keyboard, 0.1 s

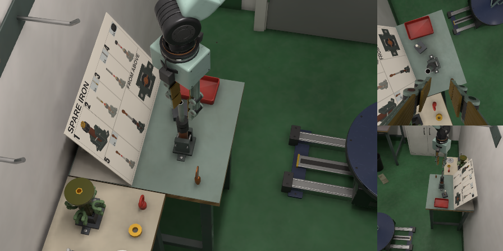R -68 1377 881, 0 100 -1, 77 0 -64, 47. Camera 1675, -4 86 51, 100 4 0

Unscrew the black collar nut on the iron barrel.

> a4 f16 w12 e3
